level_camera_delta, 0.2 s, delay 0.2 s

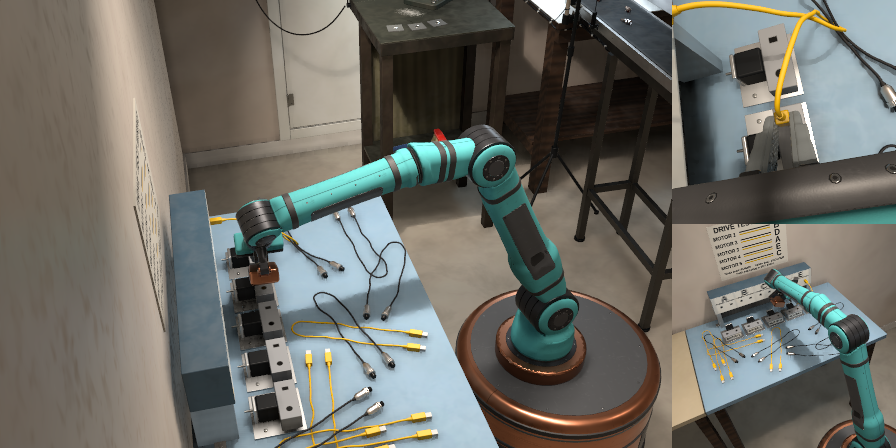R -240 1175 1481, -13 84 53, 98 2 21, 14. Base. Camera 1283, -2 59 81, 100 4 0

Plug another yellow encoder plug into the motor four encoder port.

R500511500500500498486 B500500500
